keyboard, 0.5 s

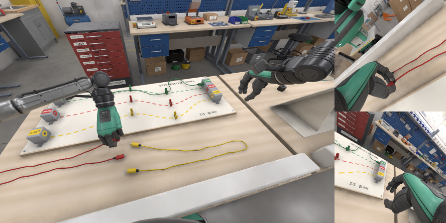R 298 301 374, -1 100 10, 1 -10 100, 24, tips 15 28 124, 24 66 125, 7 67 125, -10 41 66, -22 39 60. L -210 422 249, 1 100 -1, -24 1 97, 8, tips 15 -35 125, 24 -57 125, 6 -58 125, -10 -41 59, -21 -40 53. Base. Head 0 42. Camera 471, 0 73 69, 100 0 0

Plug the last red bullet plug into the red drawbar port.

R> a97 f15 s34 k1 q3 L> a46 r67 w28 k1 q35 x8 thumb -1 1 1 ring 0 -2 -2 little 0 -1 -2
